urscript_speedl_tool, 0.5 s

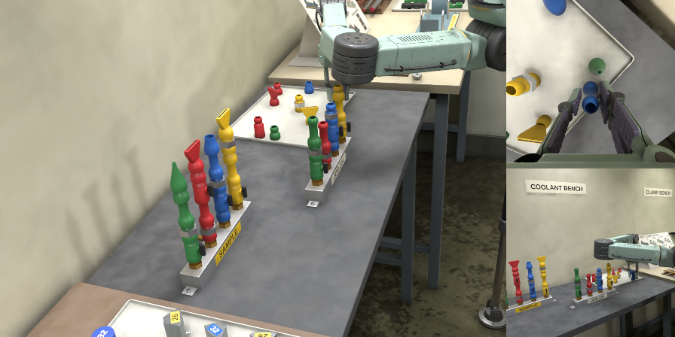R 162 693 1563, 0 100 -1, 98 0 18, 31. Base. Camera 717, -6 50 86, 99 12 0

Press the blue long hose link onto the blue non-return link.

speedl(in_tool([0.000, 0.000, 0.004, 0.00, 0.00, 0.00]), a=5)
rq_move(254)
set_base([0.000, 0.000, 0.000])
